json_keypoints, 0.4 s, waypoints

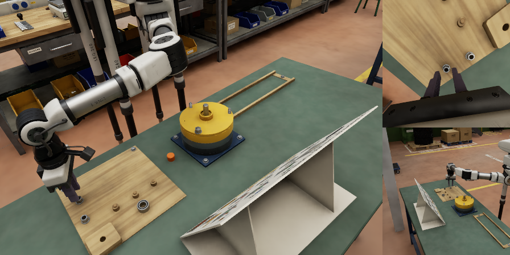R 557 -527 43, 2 1 -100, 90 -43 1, 28. Base. Camera 1119 -533 591, -63 46 -63, 64 76 -8
{"arm": {"points": [555.5, -528.5, 162.7, 535.6, -517.2, 42.4, 579.2, -537.7, 42.9]}, "base": [0.0, 0.0, 0.000]}

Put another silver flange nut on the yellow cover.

{"arm": {"points": [555.4, -528.5, 136.6, 535.5, -517.2, 16.3, 579.1, -537.7, 16.9]}}
